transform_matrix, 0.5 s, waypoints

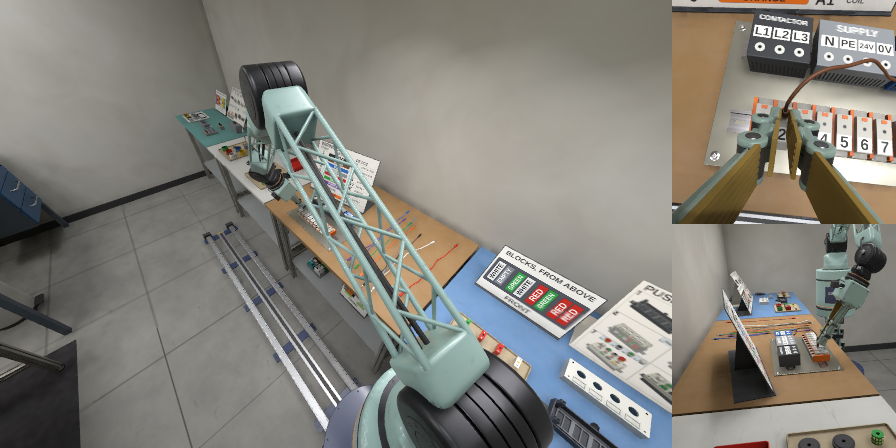R 993 26 90, 18 -48 -86, -93 -35 0, 8. Base. Head -20 44. Camera 57 182 861, 67 -25 -70, -34 -94 0
matrix: 0.306 -0.935 0.180 0.993 -0.804 -0.355 -0.477 0.026 0.510 0.001 -0.860 0.090; gripper: 0.008
base: 0.000 0.000 0.000
head: -0.351 0.769

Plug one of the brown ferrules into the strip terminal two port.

matrix: 0.306 -0.935 0.178 0.992 -0.805 -0.355 -0.476 0.025 0.509 0.002 -0.861 0.075; gripper: 0.004
